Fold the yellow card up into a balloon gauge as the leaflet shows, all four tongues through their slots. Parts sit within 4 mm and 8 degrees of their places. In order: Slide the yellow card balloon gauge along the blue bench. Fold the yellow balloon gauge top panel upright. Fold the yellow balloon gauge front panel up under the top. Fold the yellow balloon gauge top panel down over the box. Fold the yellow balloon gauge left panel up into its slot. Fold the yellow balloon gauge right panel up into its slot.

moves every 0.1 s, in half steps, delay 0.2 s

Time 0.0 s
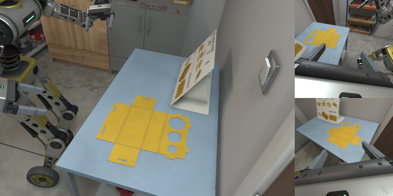C541 R424621378580550533543492410110e336647381 L447612501500549413402519511110e410635586

hold
B505500496
B518500487
B534499477
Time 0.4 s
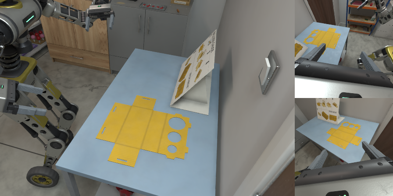C541 R424621378580550533543492410110e336647381 L447612501500549413402519511110e410635586

B546499469
R503502499 L504502497 B549499467
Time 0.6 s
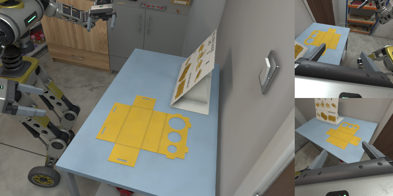C541 R425621377581550531540492409110e337647381 L451612499498549413403519513110e414635585

B543499471
B529499480
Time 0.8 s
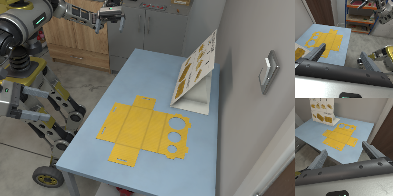C541 R431621372582550527536492407110e342647381 L463612493493549413403519518110e428635581

L497498501
R497498501
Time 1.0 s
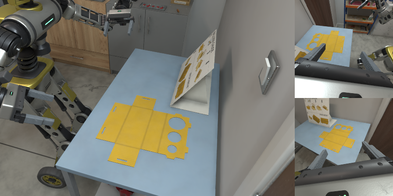C541 R435621369583550524532492406110e347647381 L472613488490549414404519522110e442635577

hold
hold
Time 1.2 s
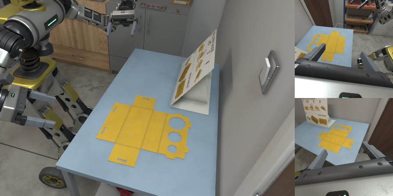C541 R436621368583550524532492405110e348647381 L473613487489549414404519523110e447635575

hold
hold
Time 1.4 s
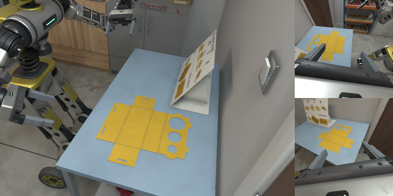C541 R435621368583550524532492405110e348647381 L472612487489549414404519523110e446635575

R504502502500500500464 L498502499500500500460
R520512509501502503500 L500510491502500501500
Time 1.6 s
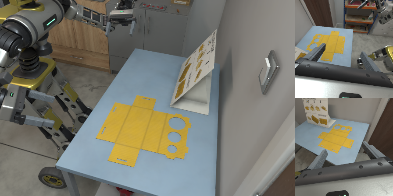C541 R435621368583550524532492405110e348647381 L472612487489549414404519523110e446635576

R542522519500506504500 L500522482
R571536529500510509500 L499534473503500504500
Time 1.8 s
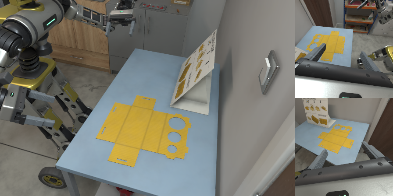C541 R436622368583550523531492405092e348647381 L472613487489549414404519523093e446635576

R592548539501512512500 L498546466505500504500
R601554545501512512500 L498552462505500504500
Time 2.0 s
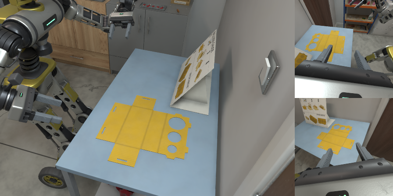C541 R441624371583552521529493405074e349647380 L472615484489550414404518523070e446636575

R601554545501512512500 L497552459505498504500
R599552544501514512500 L496550461505498504500
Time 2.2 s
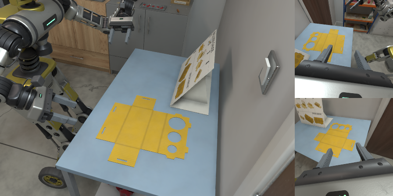C541 R452630375581556518525495403074e351645377 L472621481488551415404516523070e446638573

R599550544501514512500e566438443 L496548461505500504500
R587546541500510509500e572436450 L498542466505500504500
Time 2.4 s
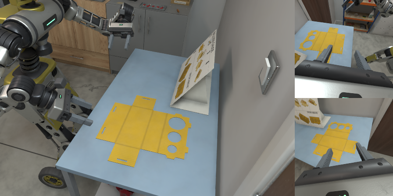C541 R463636380579560515521496402074e355641372 L472626476488553416404514523070e446640571

R575540533501510507500e574456468 L498538471505500503500
R569538528501510507500 L497536472504498502500
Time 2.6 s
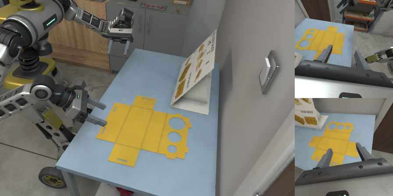C541 R473641385577563511517497401074e363634366 L471631472487554417404512523070e445642568

R572538529501510507500 L497536472503498504500
R575540533500510509500 L497538472505500504500
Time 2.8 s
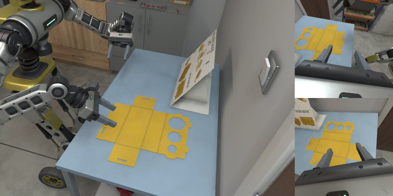C541 R480645388575565509513498401074e370629362 L471635469486555418403511524070e446643566

R584542537500510509500 L497540468
R592548543501512512500 L497544463505500504500
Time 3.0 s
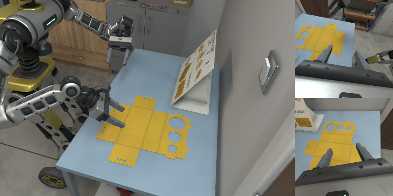C541 R488650391574567506510499401074e380632364 L471639466486556418403509523070e445644564

R600552547501512512500 L498550462505498504500
R601552547501512512500 L498552462505498504500
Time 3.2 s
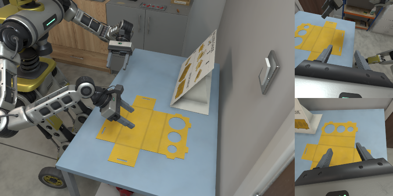C541 R497654395571570504506499400074e390638368 L471644462485557419403508524070e445646562

R600552547501512512500 L495550463505500504500
R600552547501514512500 L496548461505500504500
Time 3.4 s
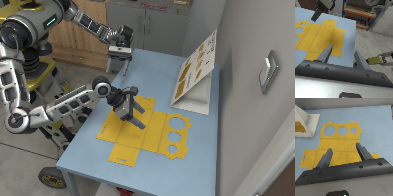C541 R507660400568573501502500400074e402642376 L471649458484558420403505523070e445647558

R592548543499512511500 L497546463505500503500
R581542540500510509500 L499540469505498503500
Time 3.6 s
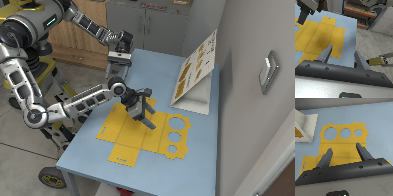C541 R518666405565576498497500400074e413644384 L470654454483559421403503523070e444649555

R563534531501508507500e561470553 L498532477
R546526524500506504500e547466535 L498524481501500503500
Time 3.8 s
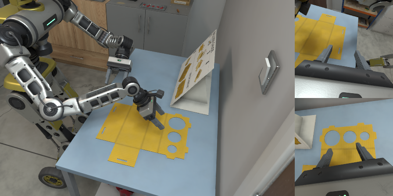C541 R527671409561579496493500400074e423643393 L470659450482561422403502523070e444650552

R530514512499504502500e530474521 L499516488502500501500
R513506506e514488509
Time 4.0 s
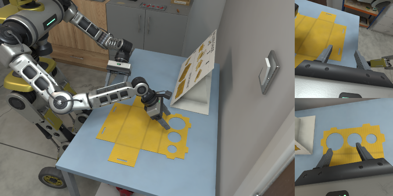C541 R534674412559580494490500400074e430640399 L470662448482561423403501523070e444651549

hold
hold
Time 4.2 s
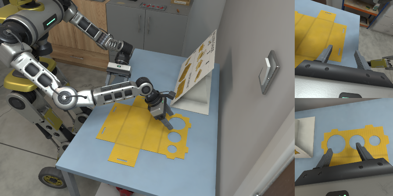C541 R536675413559581493489500401074e433637401 L470664447482562423403500523070e444651548

hold
R511516494502502501500 L500502500
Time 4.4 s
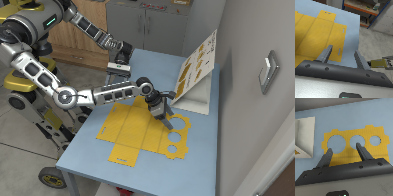C541 R536675413559581493489500401074e434636401 L469664447482562423403500523070e444651548

R521532492 L500506500
R519540493 L500510500
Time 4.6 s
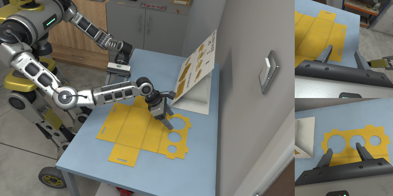C541 R536676413559581493489500401074e434636401 L469664447482562423403500523070e444651548

R511536496e509494509 L500512500
R501528498e503498499 L500512500
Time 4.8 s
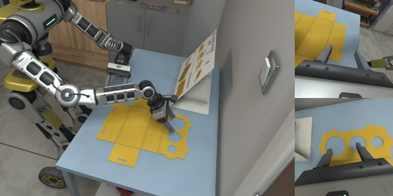C541 R539680412558581494488500401074e435636404 L470664447482562423403500523070e444651548

R493518501 L500512500
R477510507499500502500 L500512500
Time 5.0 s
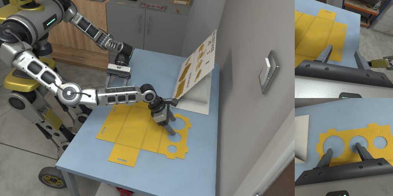C541 R540683412558581493488500401074e436635405 L470666447482562423403500523070e443652548

R463504509500500504500 L500514500
R451506510500500509500 L500514500
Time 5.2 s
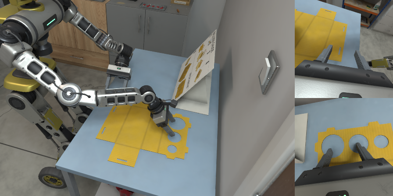C541 R539685412559581493488500401074e436635404 L470667447482562423403500523070e443652548

R444506511502502514500 L500512500
R431506516502502519500 L500512500
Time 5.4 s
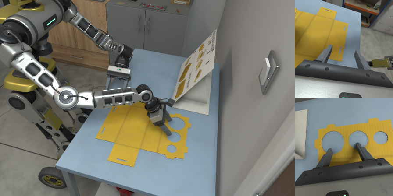C541 R534685413557582493489500401074e433637402 L470669447482562423403500523070e442653548

R417506521503500521500 L501512498
R408506521503500521500 L501514498
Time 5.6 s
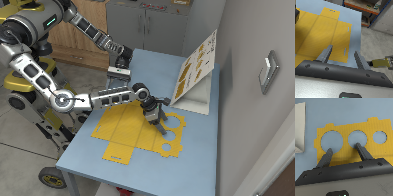C541 R528685415553584493488500401074e431639399 L470670447482562423403500523070e442653548

R410506522503500521500 L500514500
R425506518502500519500 L499514502
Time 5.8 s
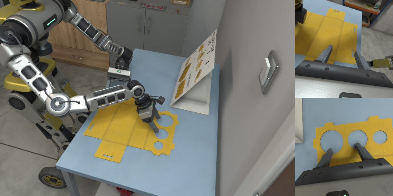C541 R520685417547588494488500401074e427641396 L470671447482562423403500523070e442653548

R440506514502500514500 L500512500
R456504510502500510500 L500512500
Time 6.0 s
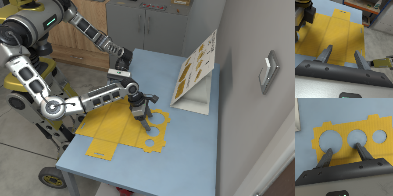C541 R511685419541591495488500401074e424642392 L469673447482562423403500523070e441654548

R470502508501500507500 L500512500
R490490502 L500512500
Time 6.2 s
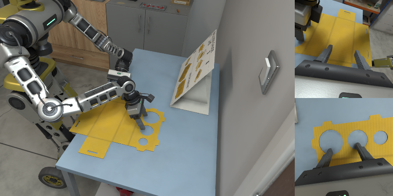C541 R506685420538592495488500401074e422643391 L470674447482562423403500523070e441654548

R512478497502500505500 L500512500
R545476484502496505500 L500512500
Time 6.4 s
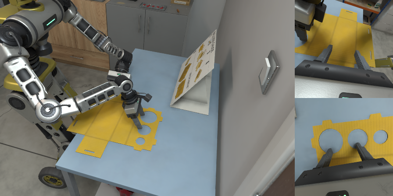C541 R503685421536593495488500401074e420643390 L469675447482562423403500523070e440655548

R571486471502492505500 L502514501
R577494468500490504500 L503512499
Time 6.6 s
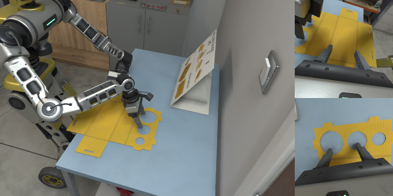C541 R505683420534594496488500401074e422642390 L469677447482562423403500523070e440655548

R571498471499490502500 L501510498
R559500477499492502500 L498506499
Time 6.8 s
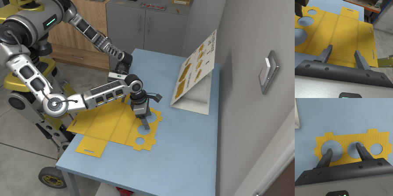C541 R513682417532595498492500400074e427639393 L470678447482562423403500523070e439655548

R547500480 L499504502
R527500489500498500500 L500502500
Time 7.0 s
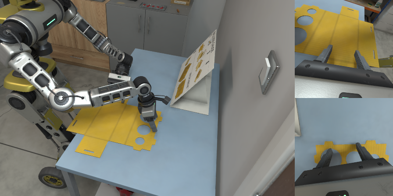C541 R520682414531595499495500400074e432635396 L470679447482562423403500523070e439655548

hold
hold
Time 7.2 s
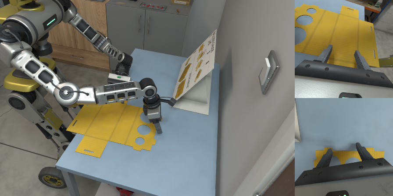C541 R525682412530595499496500400074e436632400 L470679447482562423403500523070e439656548

hold
R508512497500500500476 L504512502
